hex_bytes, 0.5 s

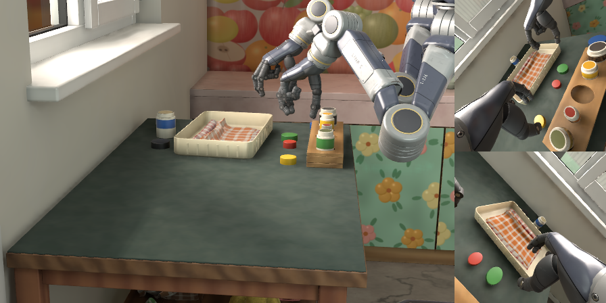R 132 370 1984, -2 100 0, -99 -2 -10, 63, tips 15 8 125, 24 86 125, 7 86 125, -10 40 66, -21 40 59. L 176 376 1760, 0 100 0, 77 0 -64, 51, tips 15 -14 124, 24 -79 125, 6 -80 125, -10 -41 66, -21 -39 59. Base. Camera 1278, 0 26 97, 100 0 0

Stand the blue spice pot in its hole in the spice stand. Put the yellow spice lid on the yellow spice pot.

791C1782E7CB80182655D80080080080080080080080080080080080080080080073A7D581F8078048FB784800800800800800800800800800800800800800800800800800800
